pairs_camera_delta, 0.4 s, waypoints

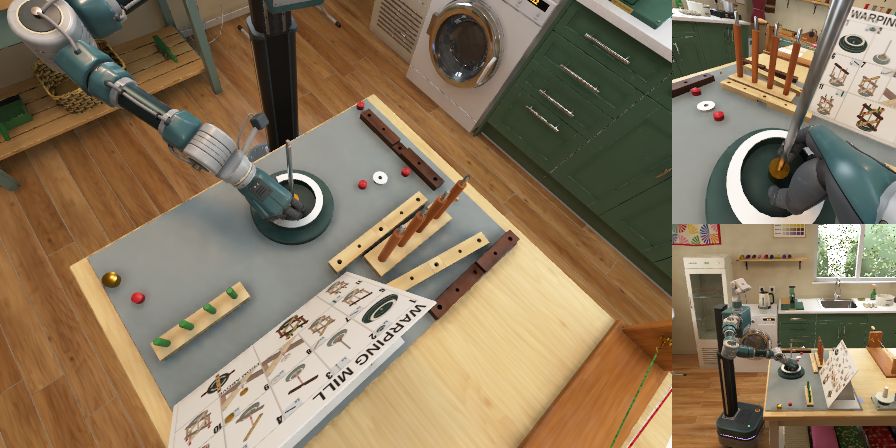R -107 -53 766, 22 13 97, 69 68 -25, 40, tips 14 19 124, 24 75 125, 7 73 125, -10 40 66, -21 40 59. Base. Camera 726, 9 -41 -91

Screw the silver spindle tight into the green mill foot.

position x=+2 y=-1 z=+1 rotation rx=+0.9 ry=-4.0 rz=-8.9 grip=+2 thumb thumb_x=+0 thumb_y=+0 thumb_z=+0 index index_x=+0 index_y=+0 index_z=+0 middle middle_x=+0 middle_y=+4 middle_z=+1 ring ring_x=+0 ring_y=+0 ring_z=+0 little little_x=+0 little_y=+0 little_z=+0 | base forward=+0 left=+0 turn_left=+0.0
